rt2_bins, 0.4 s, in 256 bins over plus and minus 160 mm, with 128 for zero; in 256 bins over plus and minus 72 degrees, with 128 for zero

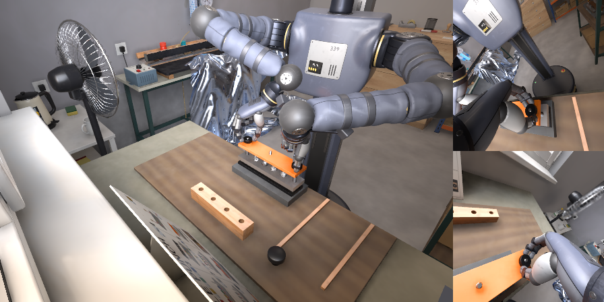R 441 -101 135, 0 -1 -100, 47 -88 1, 22, tips 14 28 124, 24 66 125, 6 65 125, -10 43 56, -22 42 51. L 480 85 135, -1 0 -100, 96 28 -1, 22, tips 16 -28 124, 24 -64 125, 7 -65 125, -10 -43 56, -22 -42 51. Base. Camera 1083 280 596, -67 -48 -57, -58 81 -1

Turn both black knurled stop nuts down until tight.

0 127 128 128 128 128 138 186 125 118 130 130 137 130 127 132 129 128 128 128 128 128 128 128 129 128 128 128 138 186 128 143 132 129 121 130 128 119 131 128 128 128 128 128 128 128 128 128
